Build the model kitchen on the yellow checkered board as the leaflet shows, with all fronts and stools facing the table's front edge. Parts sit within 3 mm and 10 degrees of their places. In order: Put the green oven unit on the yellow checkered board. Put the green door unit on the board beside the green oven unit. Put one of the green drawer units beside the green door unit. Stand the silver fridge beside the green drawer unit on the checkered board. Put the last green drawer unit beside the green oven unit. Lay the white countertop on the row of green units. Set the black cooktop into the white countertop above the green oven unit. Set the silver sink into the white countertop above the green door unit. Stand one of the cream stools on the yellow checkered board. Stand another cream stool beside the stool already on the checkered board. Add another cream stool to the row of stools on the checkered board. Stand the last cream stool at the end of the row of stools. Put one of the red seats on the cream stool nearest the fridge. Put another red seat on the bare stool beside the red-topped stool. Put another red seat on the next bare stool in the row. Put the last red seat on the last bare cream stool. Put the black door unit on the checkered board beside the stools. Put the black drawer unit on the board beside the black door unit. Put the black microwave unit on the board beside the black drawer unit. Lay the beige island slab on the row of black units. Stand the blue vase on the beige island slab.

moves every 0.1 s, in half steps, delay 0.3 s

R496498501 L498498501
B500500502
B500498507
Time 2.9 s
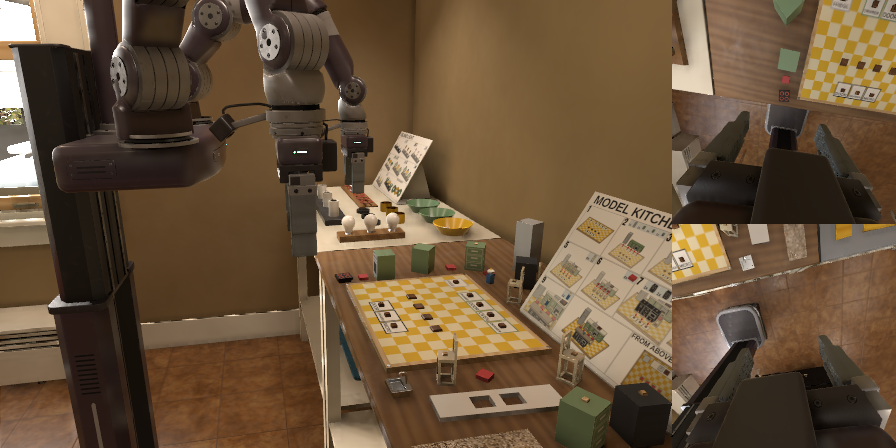C517 R486547392500600499515499401094e455435422 L509562541501600500515500401094e468448544

R499498503 B500496513
B501494520
B501493528
B501491535
L497500503 B501489541
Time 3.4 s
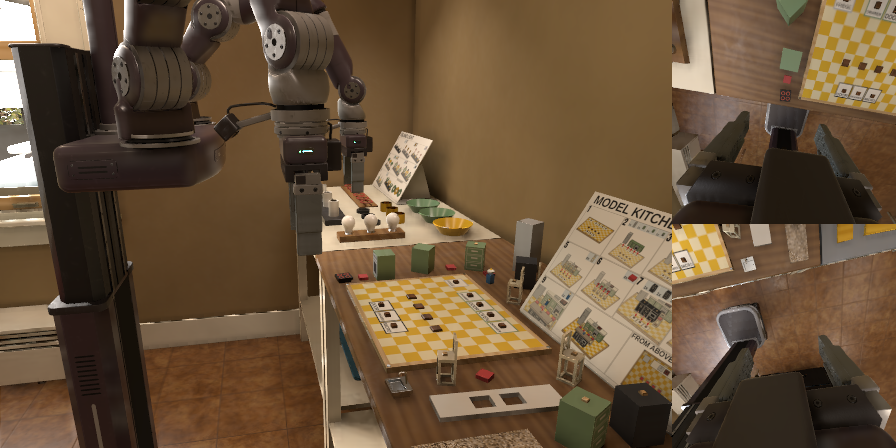C517 R488547393500600499517499401094e457435423 L508562542500600500517500401094e467448544

R496496501 B501487547
B501485552
B502484558
B502483563
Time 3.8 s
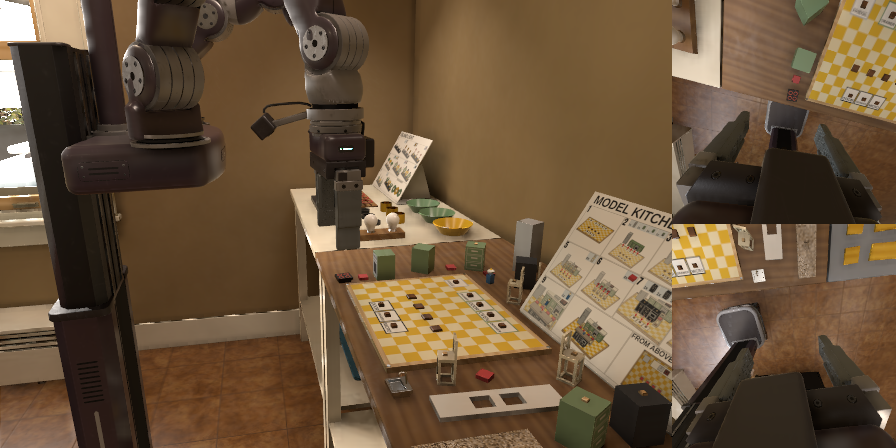C517 R500547398500600499526499403094e465435425 L505562549500600500526500404094e464448547

B502482568
B502480572
B503479576
B503478579
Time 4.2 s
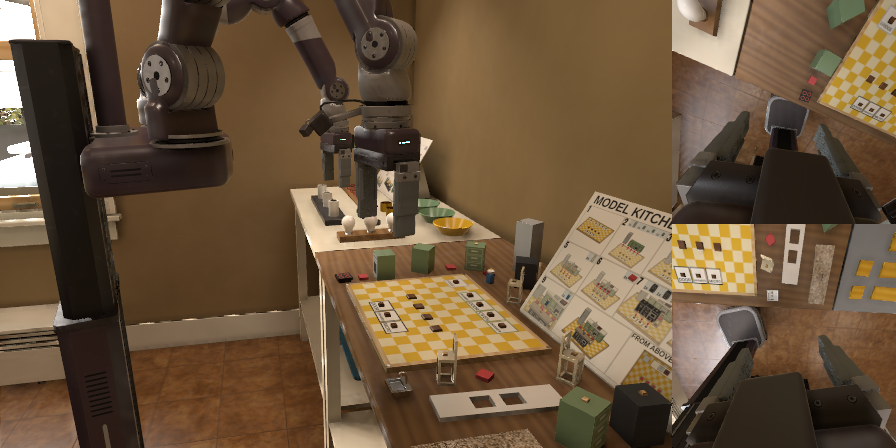C517 R517547409500600500542499409094e478435431 L497562559500600500542500409094e457448551

B503478582
B503477584
B503477585
B503476587
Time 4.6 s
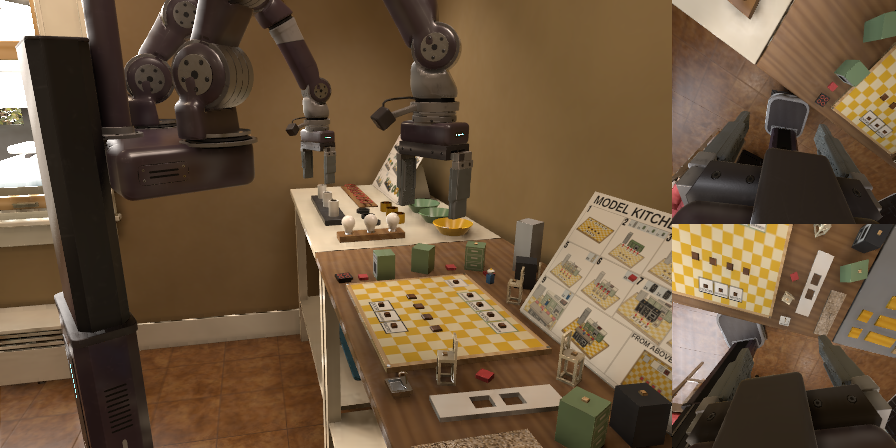C517 R537547429500600500561499421094e494435441 L484562571500600500561500421094e447448554

B503476587
B504476587
B504477587
B503477585
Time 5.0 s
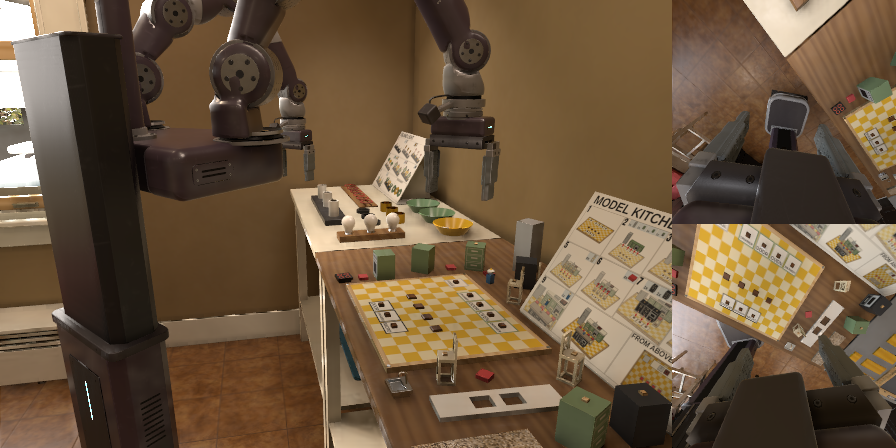C517 R553547456500600500579499438094e509435457 L467562580500600500579500438094e435448554

B503477583
B503478581
B503479578
L497498499 B502480575
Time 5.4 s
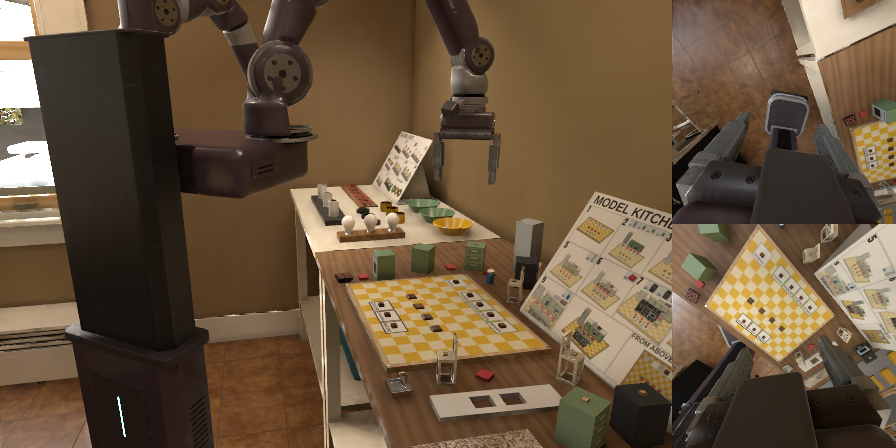C517 R563547487501600500592499460094e520435477 L448562585500600500592500460094e424448552

B502481571
B502482567
B502483562
B502484557
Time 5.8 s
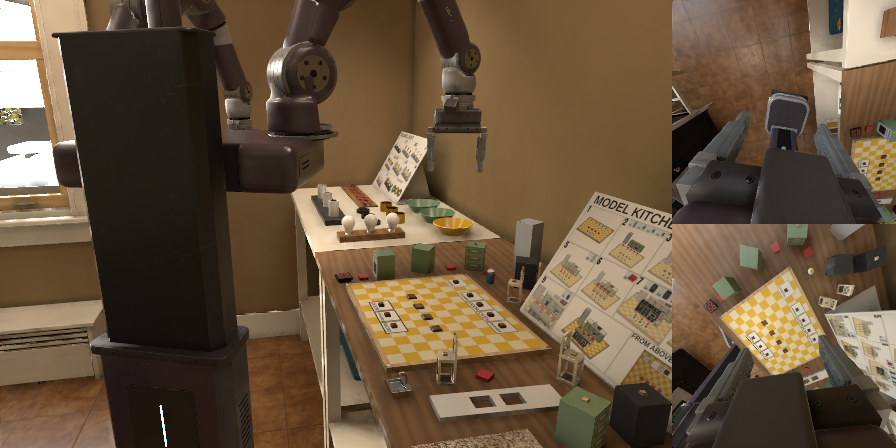C517 R564547516501600500598499482094e525435496 L430562585500600500598500482094e414448547

B502486550
B501488544
B501490539
B501491533
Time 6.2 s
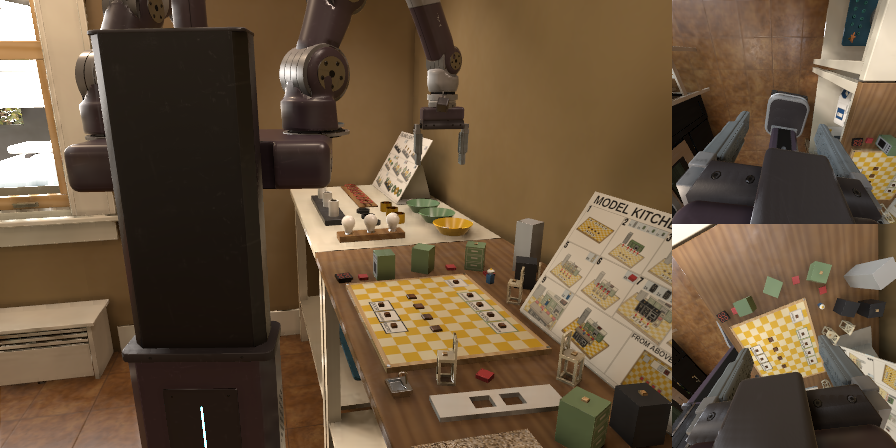C517 R560547539501600500600499501094e525435512 L416562582500600500600500501094e407448542

B501493526
B500495518
B500497511
hold
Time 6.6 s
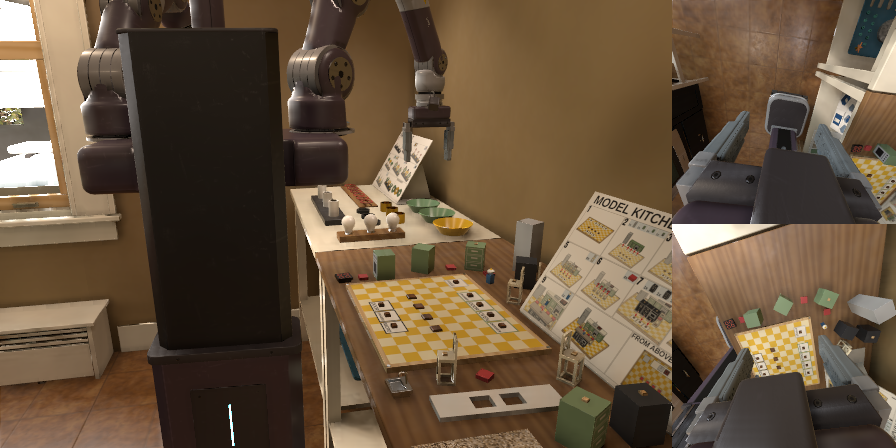C517 R556547553501600500599499512094e524435522 L407562579500600500599500513094e403448538

hold
hold
R494502496500500500470
R491512493
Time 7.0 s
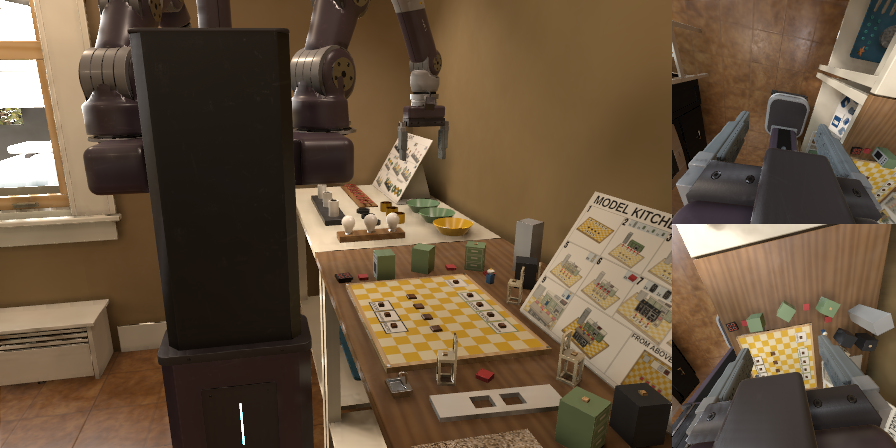C517 R554547557501600500599499516094e524435526 L405562578500600500599500516094e402448537

R483534489
R475556483
R465574478
R457582475500502500500
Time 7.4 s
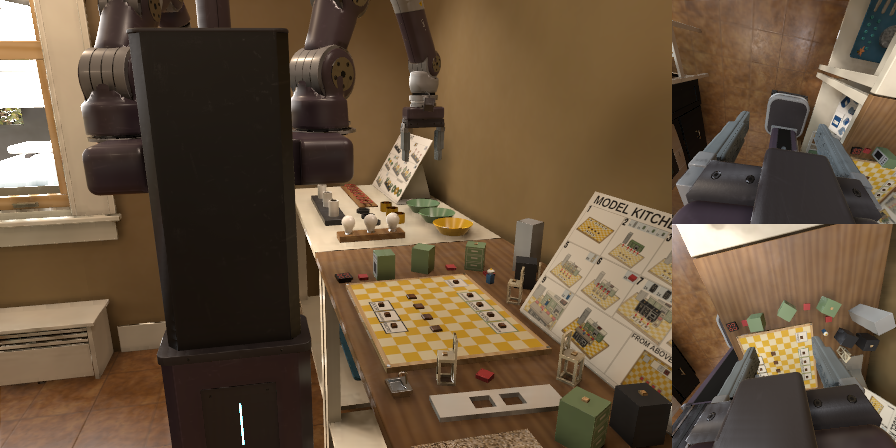C517 R553548557501600500599499516064e524435526 L404562578500600500599500516094e402448537

R451584470
R446586466
R446586468
R451584470502502499500e511568543
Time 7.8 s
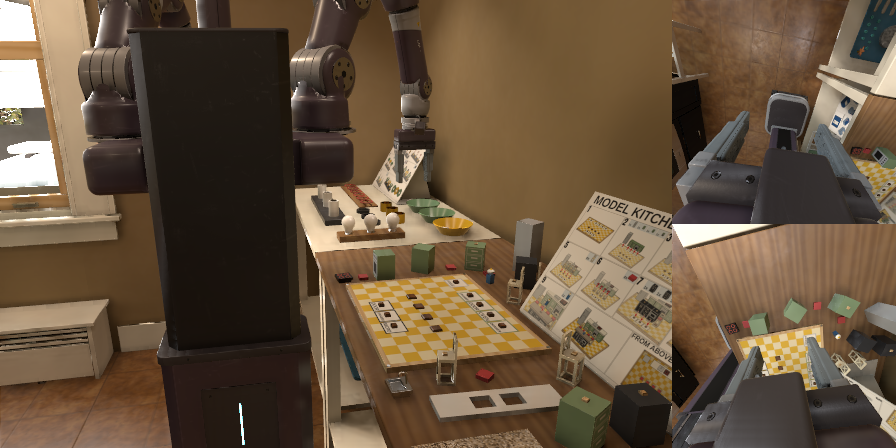C517 R547563554500600500599500516064e527443531 L405562578500600500599500516094e402448537

R457584473e513574544
R464582477e513578542
R472574480
R478558485
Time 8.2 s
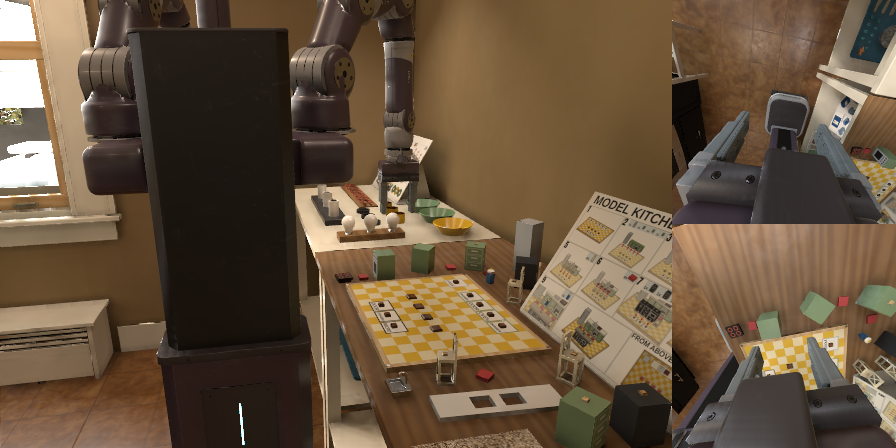C517 R536582548500600500599500515064e529456539 L404562578500600500599500516094e402448537

R483540489
R488524491
hold
hold
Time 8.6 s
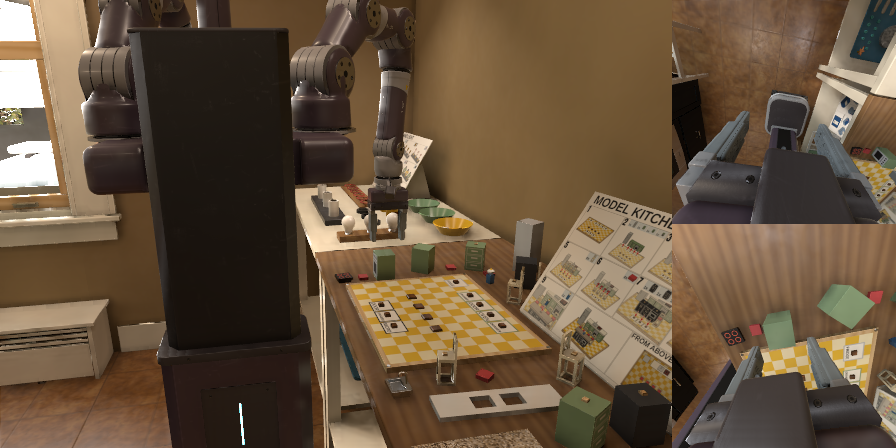C517 R530598544500600500599500514064e532471546 L405562578500600500599500516094e402448537

hold
hold
hold
hold
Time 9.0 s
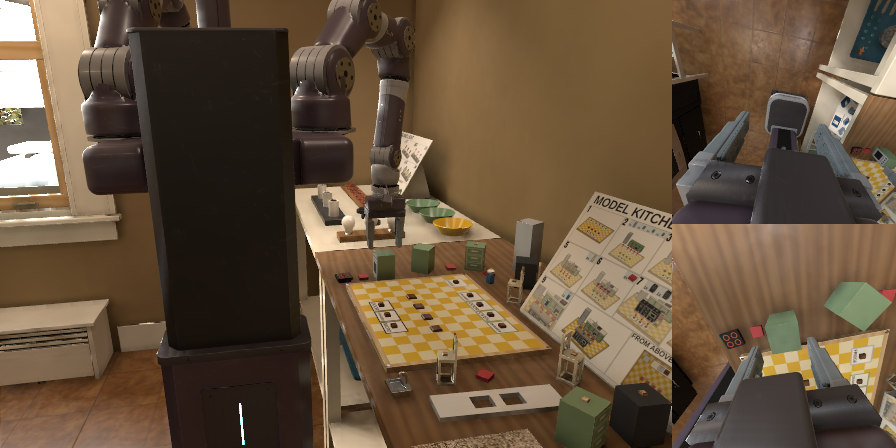C517 R529602544500600500599500514064e532475547 L405562578500600500599500516094e402448537

hold
R497498499
hold
R497496497
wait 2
R499502503
R501508508
R501512508
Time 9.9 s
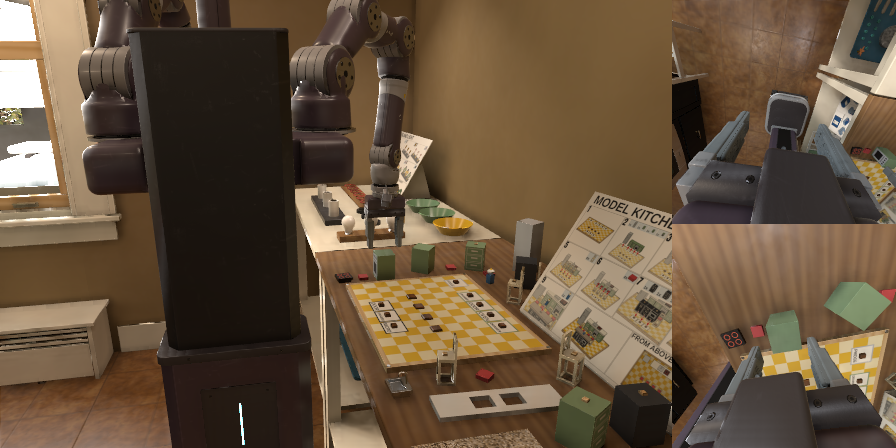C517 R528601544500600500599500514064e531475547 L405562578500600500599500516094e402448537

R499516504
R498526501501502497500
R497532499
R497530499500500500500
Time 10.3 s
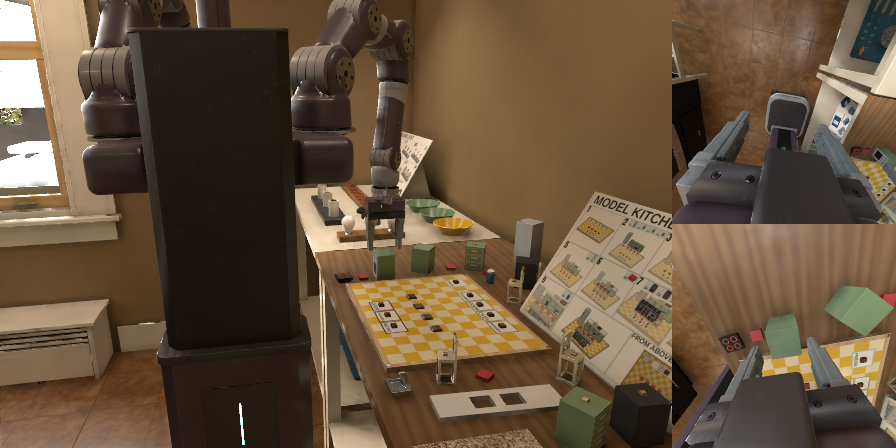C517 R529604545500600500599500514064e531476548 L405562578500600500599500516094e402448537

R499524496
R499516496
R499508498
hold
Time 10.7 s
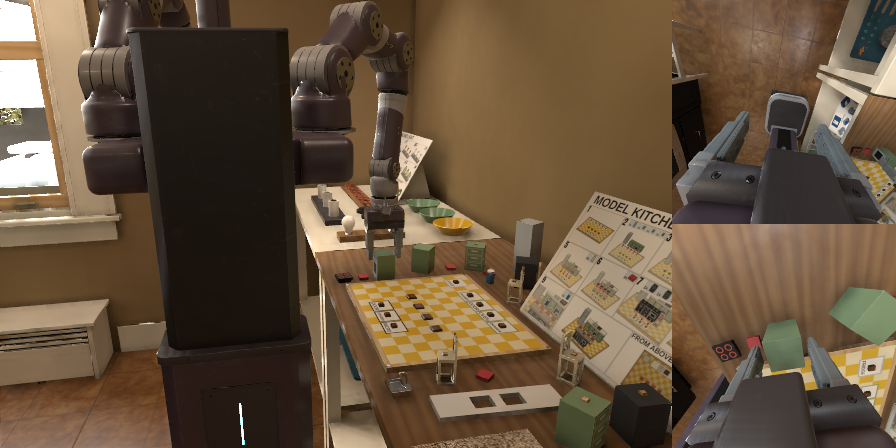C517 R529610546501600500599499513064e531483550 L405562578500600500599500516094e402448537

hold
R499498498500500500472
hold
hold
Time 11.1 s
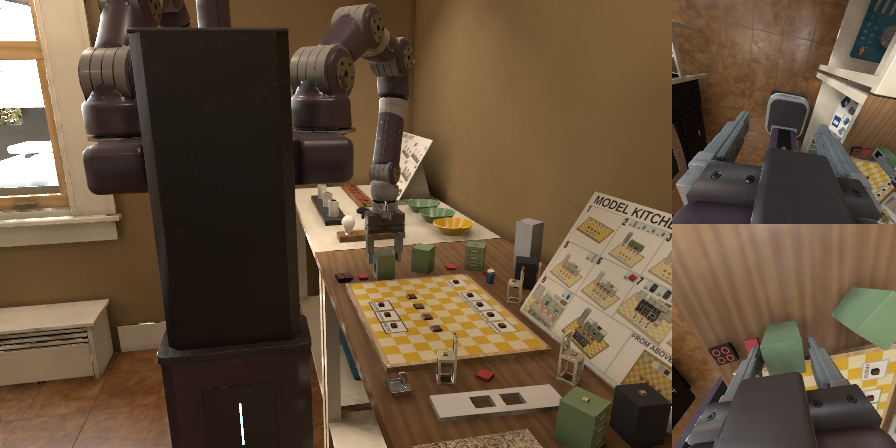C517 R529612545501600500599499514064e532485550 L405562578500600500599500516094e402448537

hold
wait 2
R499484496
R503468490
R515448476
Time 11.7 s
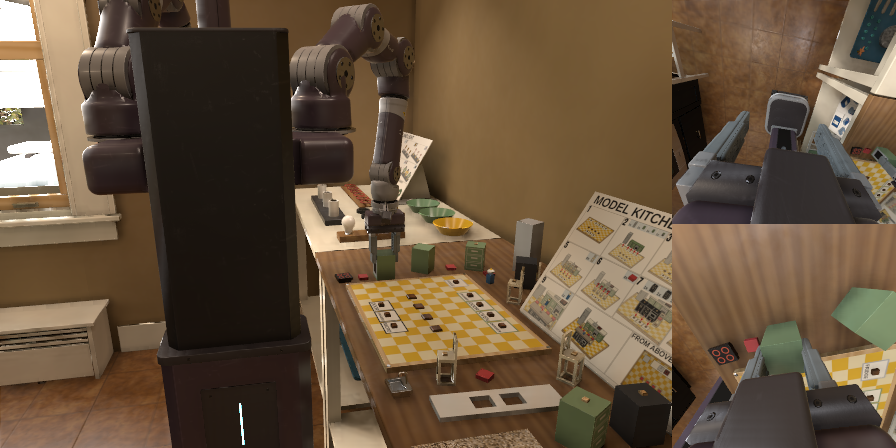C517 R529612545500600500599500514047e532485550 L405562578500600500599500516094e402448537

R528440460
R545456440
R558478422500498500500
R567492413
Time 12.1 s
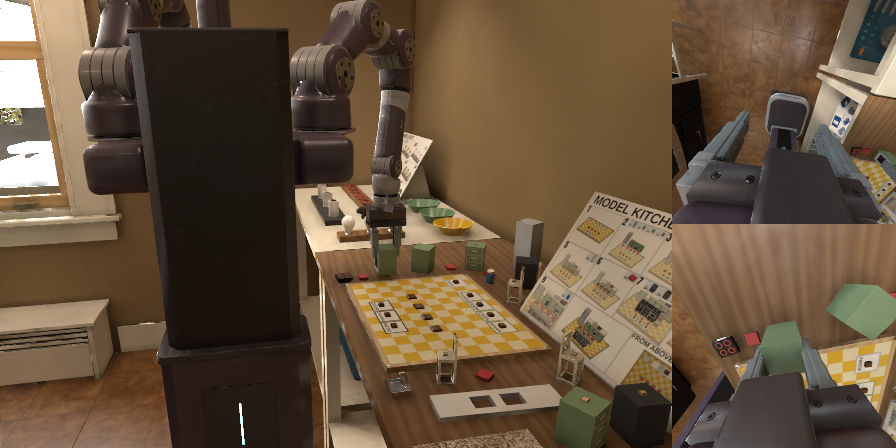C517 R530606543501600500599499514047e533479547 L405562578500600500599500516094e402448537

R570496410
R572498409
R572498409
R572498409497498499500
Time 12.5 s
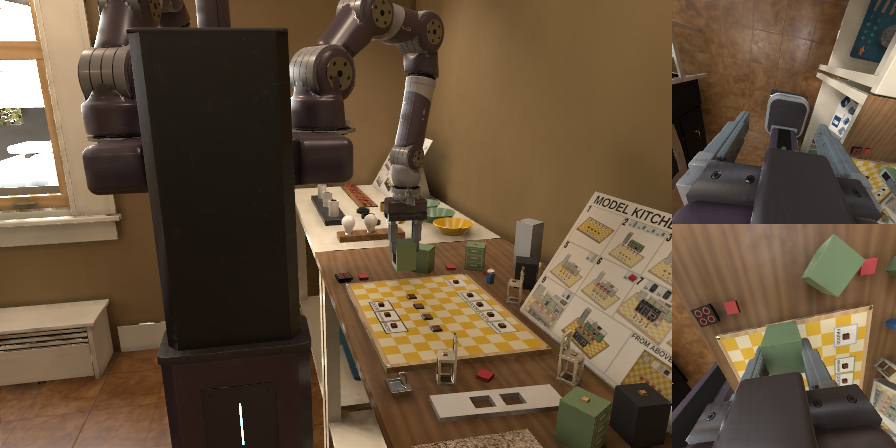C517 R542600528500600501599500515047e547473531 L405562578500600500599500516094e402448537

R572498409
R574500408
R572498411499500498500
R567498419e527504425 Le499500498
